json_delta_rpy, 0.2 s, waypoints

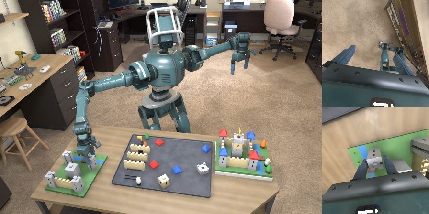R 293 -668 83, 0 0 -100, 68 -73 0, 45. L 358 342 315, 0 0 -100, 0 -100 0, 110. Base. Camera 1262 -794 1006, -71 42 -57, 54 84 -5

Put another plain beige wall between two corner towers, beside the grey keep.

{"right": {"position": {"x": 0.0, "y": 0.0, "z": 6.0}, "rotation": {"roll": 0.1, "pitch": 0.0, "yaw": 0.0}}, "left": {"position": {"x": 0.0, "y": -0.1, "z": 0.2}}, "base": {"forward": -0.2, "left": 0.1, "turn_left": 0.0}}
